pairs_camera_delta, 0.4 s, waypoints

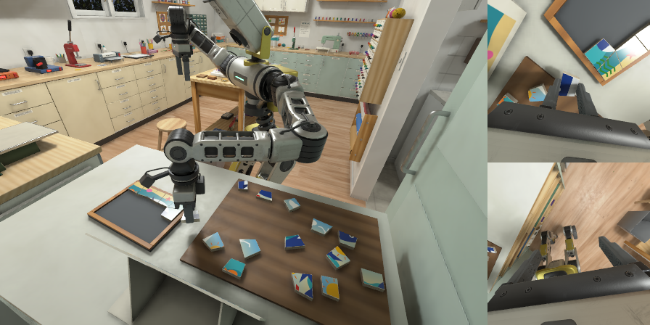R -258 -376 937, -4 83 55, -46 -51 73, 110. L -146 137 594, -4 83 55, -13 -55 82, 31. Base. Camera 510, 4 -83 -55

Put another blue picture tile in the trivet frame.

R: position x=+0 y=+0 z=+0 | L: position x=-93 y=-18 z=+40 rotation rx=-1.0 ry=+23.0 rz=+15.5 grip=-6 | base forward=+0 left=+0 turn_left=+0.0
